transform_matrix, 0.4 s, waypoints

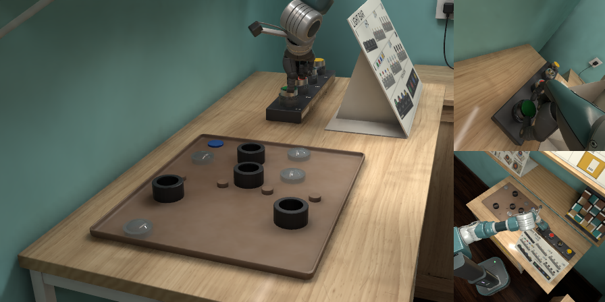R 2 -674 72, 1 -5 -100, -85 -52 2, 22, tips 16 21 106, 17 72 108, 6 45 63, -10 43 56, -22 42 51. Base. Camera 1167 64 494, -71 -58 -39, -62 78 -3
matrix: 0.523 -0.852 0.012 0.002 -0.851 -0.523 -0.049 -0.674 0.048 0.016 -0.999 0.072; gripper: 0.022; thumb: 0.016 0.021 0.106; index: 0.017 0.072 0.108; middle: 0.006 0.045 0.063; ring: -0.010 0.043 0.056; little: -0.022 0.042 0.051
base: 0.000 0.000 0.000

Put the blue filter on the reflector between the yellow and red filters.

matrix: 0.523 -0.852 0.011 0.002 -0.851 -0.523 -0.049 -0.674 0.048 0.016 -0.999 0.071; gripper: 0.030; thumb: 0.016 0.016 0.107; index: 0.016 0.078 0.108; middle: 0.006 0.044 0.071; ring: -0.010 0.041 0.064; little: -0.021 0.040 0.059
